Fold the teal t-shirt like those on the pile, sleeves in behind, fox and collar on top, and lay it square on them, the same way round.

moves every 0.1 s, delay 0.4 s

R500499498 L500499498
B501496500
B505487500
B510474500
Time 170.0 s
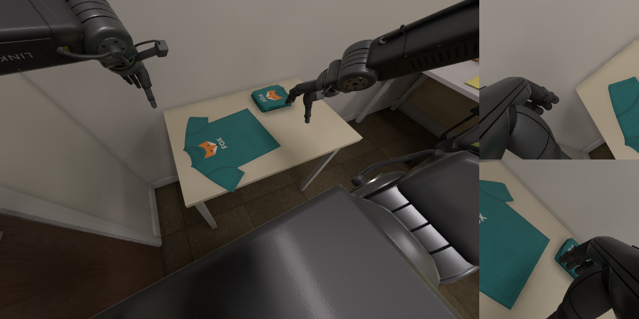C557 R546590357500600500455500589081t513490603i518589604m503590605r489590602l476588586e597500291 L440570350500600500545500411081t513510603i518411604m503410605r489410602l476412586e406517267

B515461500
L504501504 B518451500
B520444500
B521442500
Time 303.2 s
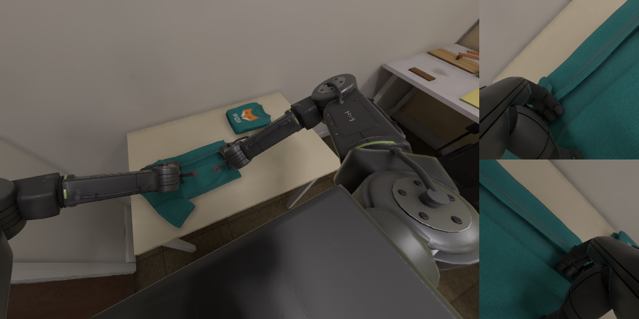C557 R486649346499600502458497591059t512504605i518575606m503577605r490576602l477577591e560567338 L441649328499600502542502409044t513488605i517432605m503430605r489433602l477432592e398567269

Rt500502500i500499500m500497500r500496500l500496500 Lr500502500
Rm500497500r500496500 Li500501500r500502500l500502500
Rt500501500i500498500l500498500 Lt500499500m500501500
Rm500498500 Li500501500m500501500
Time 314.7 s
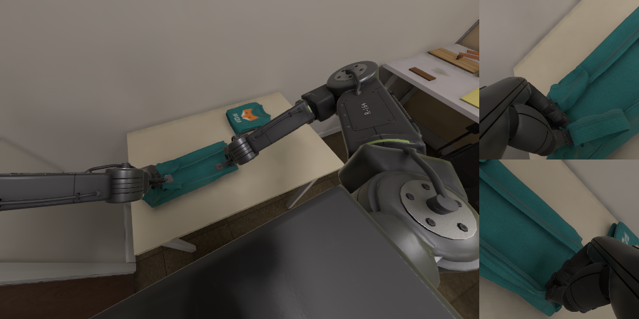C557 R492640337505599489459512590000t513536604i518543606m505544606r490538602l477540592e566559338 L434628310504600492541491409000t512467604i519457606m503458605r489461603l476460592e389540258

R497505507495500498500e491497502 L491514518497500498500
R497505505 L493515515497500498500
R497505504497500499500 L493515513497500499500e503514506
R498505503 L494514510498500499500e502517504
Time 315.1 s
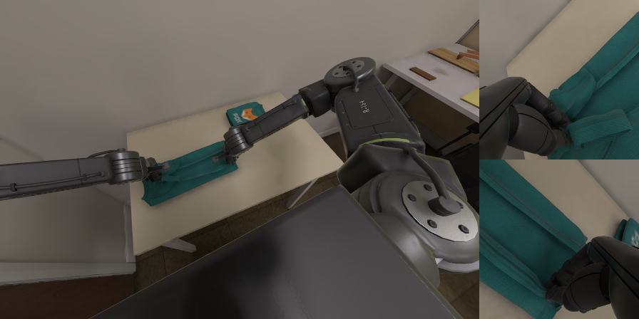C557 R491641340508598482459520589000t513536604i518543606m505544606r490538602l477540592e564558338 L430631317506599487541486410000t512467604i519457606m503458605r489461603l476460592e389544258

R499504503498500499500 L496513508498500499500e501517504
R500503501 L497509505e501514501
Le501507502
hold
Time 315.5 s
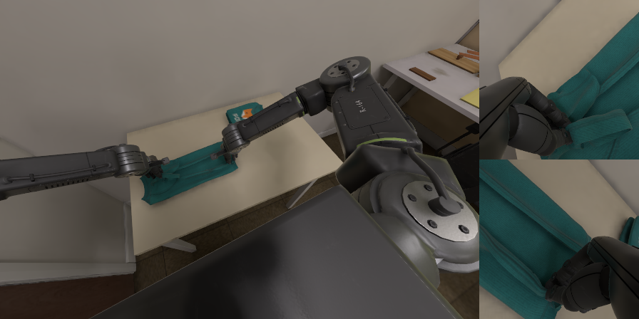C557 R490643342510597477460525588000t513536604i518543606m505544606r490538602l477540592e561558339 L428636323508598483541481411000t512467604i519457606m503458605r489461603l476460592e390548261

hold
hold
hold
hold
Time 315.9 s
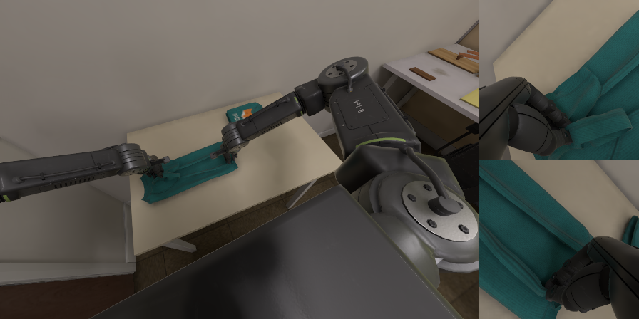C557 R490644343511596476460526588000t513536604i518543606m505544606r490538602l477540592e561558339 L427639324509598481541479411000t512467604i519457606m503458605r489461603l476460592e390552262

R499500501 L500501500
R498501502 L500502501499500500500
R498502504499500500500 L499504502
R497502505 L498505502498500499500
R497502506 L498506503
R497502506 L498506503498500499500
R497502505 L499506503
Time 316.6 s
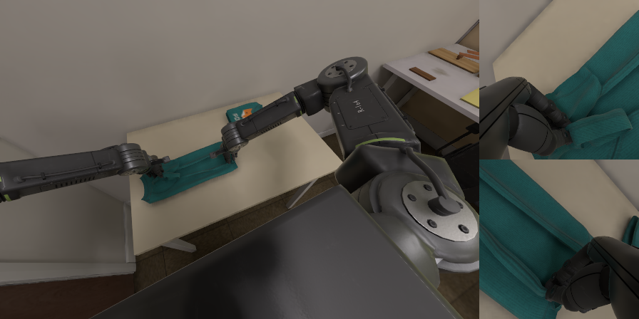C557 R489644343511596476460526588000t513536604i518543606m505544606r490538602l477540592e560558339 L427639325509598481541479411000t512467604i519457606m503458605r489461603l476460592e390552262

R498502505 L499505502
hold
hold
hold
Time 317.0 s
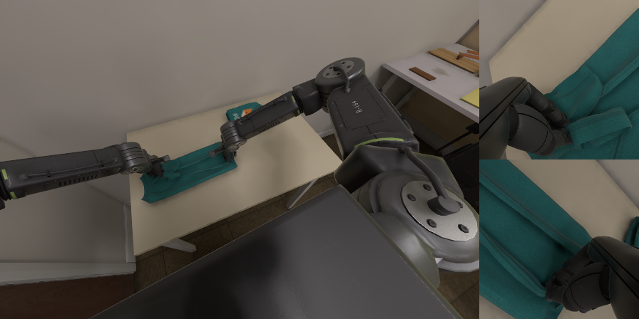C557 R488645345511596475460527587000t513536604i518543606m505544606r490538602l477540592e559558339 L426641326510597479540477412000t512467604i519457606m503458605r489461603l476460592e391553263

R500500499
hold
hold
hold
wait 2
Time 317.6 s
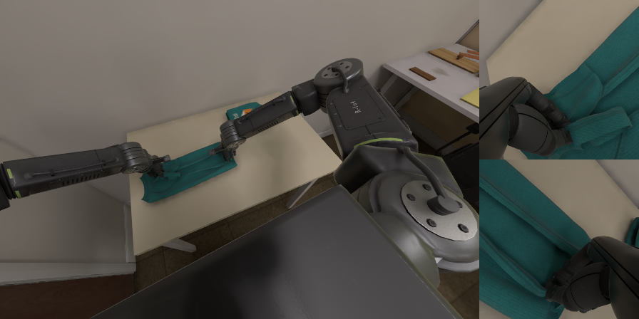C557 R488646346511596475460527587000t513536604i518543606m505544606r490538602l477540592e559559339 L426643327510597478540476412000t512467604i519457606m503458605r489461603l476460592e392554263

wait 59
R500499500 L500499500
R499498500501500500500t503526486i498485493m499493496r499504501l499504500 Lt504474486i497515493m501506496r500497500l499497500
R499497501502500500500t501505496i499500499m498504499r499512501l498511501 L500498501t502493496i499499498m500494499r500491500l498489501
R499497501503500501500t500486500i500513500m498513499r498521502l499518500 L500498501501500500500t501511500i499487500m500488499r499484500l500481500
R499497501t500482500i500515499r500514500l500519500 L499497501t500516501i499487499m500484500r500484500
R500497501503500501500t500481501i500515499m500512500r502507499l501511499 L499498500502500501500t500518501i498484499m500487500r501490499
R500497501t500491500i500507499m500506500r502504498l501505499 L499497500t500509501i499492500m500493501r501493500l501495499
R499497501503500501500t500498500i500502500 L500498500t500502500m500498500r500496500
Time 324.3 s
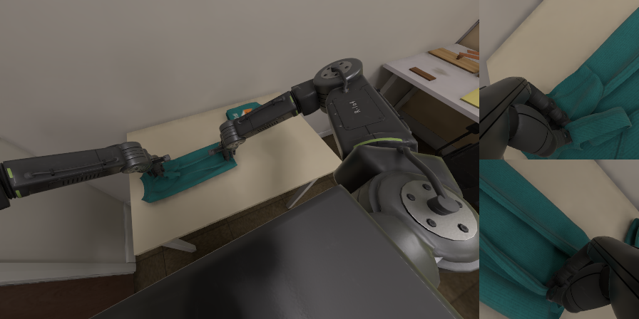C557 R488646347511596476460527588000t513536604i517545606m504545605r489543603l476544592e558559339 L426642327510597478540476412000t512466604i519456606m503456605r489458602l475456592e392554264

R499498501i500499500r500503500 L500498501501500501500i500501500
R499497501503500502500 L500497501i500501500m500501500
R499493502503500502500 L499494501502500501500t500499500
R499489502503500502500 L499489501503500501500
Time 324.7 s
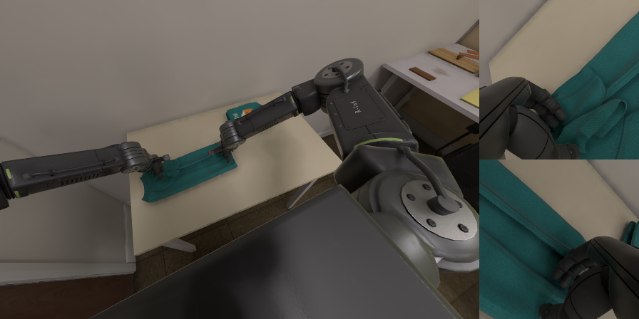C557 R487645347510597479459524588030t513518604i518561605m503560605r490558602l477561592e559559339 L425642327509598480541478411031t512483605i517439605m503440605r490442602l476439592e392554263

R499483502504500502500 L499485501504500501500
R499479501505500502500e504489500 L499481501505500502500
R500476500506498502500e505486500 L499478501506501502500
R500474499506497503500 L499477500506502503500
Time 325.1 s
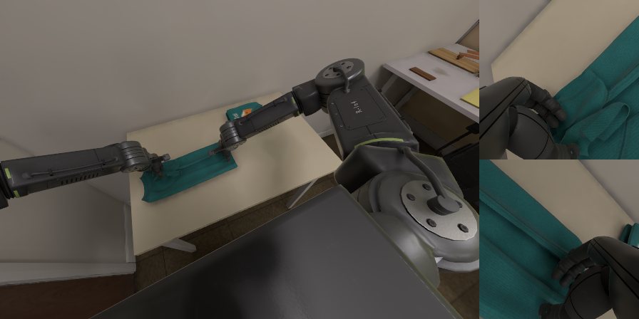C557 R487644348508598481459520589029t513518604i518560605m503560605r490560602l477561592e559559339 L425641328508598481541479411028t513481604i517440605m503440605r489440602l477438591e392553263

R501474498506496503500 L498477499507503503500
R500474498506495503500 L498477498507503503500e495488492
R501477498506496503500 L497479498506503503500
R501480499505496502500 L498482497505503502500
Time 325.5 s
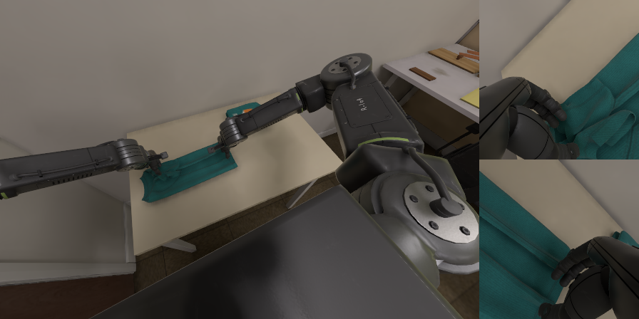C557 R487639349507599486458516590029t513518604i518560605m503560605r490560602l477561592e561556339 L425636329507599485541484410028t513481605i517440605m503440605r489440602l477438591e390551262

R501486499 L498488498
R500492499502498501500
hold
hold
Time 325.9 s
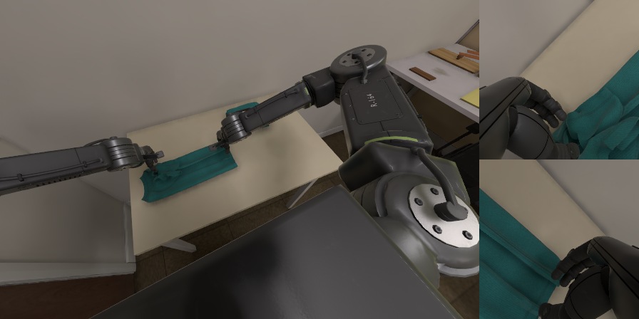C557 R487630349503600493454508588029t513518604i518560605m503560605r490560602l477561592e564552338 L424629329503600493538492408028t513481605i517440605m503440605r489440602l477438591e388548259

hold
hold
B502496500
B508485500
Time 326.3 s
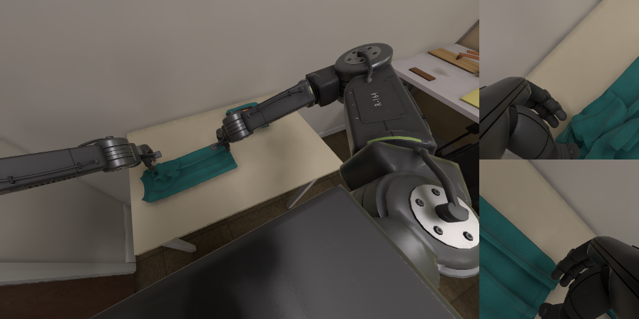C557 R487628349502600495452505587029t513518604i518560605m503560605r490560602l477561592e566551338 L423627329502600495537494407028t513481605i517440605m503440605r489440602l477438591e387547257

B516472500
L504500503500500501500 B522461500
B523458500
B519464500
B512477500
